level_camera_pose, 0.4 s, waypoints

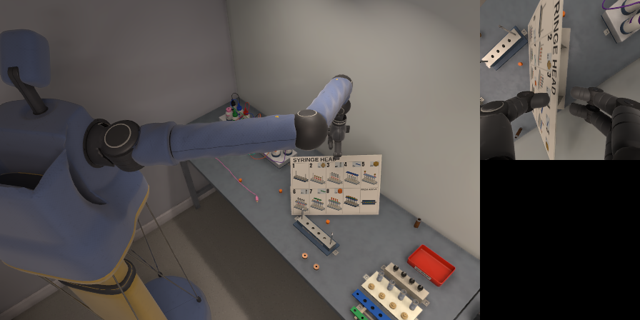R 329 1116 1139, -1 100 0, 7 0 100, 32, tips 0 -28 159, 15 26 160, -15 27 160. Base. Camera 1402, -7 70 71, 99 10 0
R582779535499600500507500600032t500500500i500500500m500500500 B500500500

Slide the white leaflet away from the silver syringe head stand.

R582781534499600500507500600031t500501500i500499500
